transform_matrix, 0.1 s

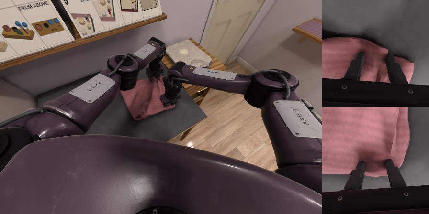R 474 35 34, 8 7 -99, 63 -77 0, 38. L 668 173 21, 13 12 -98, 64 -77 -1, 40. Base. Head 11 62. Camera 120 13 658, 46 9 -88, 20 -98 0
right matrix: 0.770 0.633 0.081 0.474 0.629 -0.774 0.068 0.035 0.106 -0.001 -0.994 0.034; gripper: 0.038
left matrix: 0.759 0.638 0.128 0.668 0.628 -0.770 0.116 0.173 0.173 -0.008 -0.985 0.021; gripper: 0.040
base: 0.000 0.000 0.000
head: 0.198 1.081

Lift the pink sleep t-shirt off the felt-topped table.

right matrix: 0.770 0.633 0.081 0.474 0.629 -0.774 0.068 0.036 0.106 -0.001 -0.994 0.033
left matrix: 0.759 0.638 0.130 0.668 0.628 -0.770 0.113 0.173 0.172 -0.004 -0.985 0.019
